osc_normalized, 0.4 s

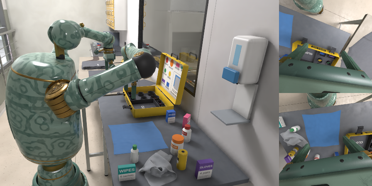R 409 -20 261, 0 0 -100, 0 100 0, 110. L 392 365 273, 0 0 -100, 0 100 0, 110. Base. Camera 84 -954 663, 35 86 -38, 93 -37 3

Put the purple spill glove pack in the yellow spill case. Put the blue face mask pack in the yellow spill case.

[-0.002, -0.004, 0.003, 0.000, 0.000, 0.000, -1.00, -0.004, -0.001, 0.004, 0.000, 0.000, 0.000, -1.00, 0.188, -0.263, -0.170]
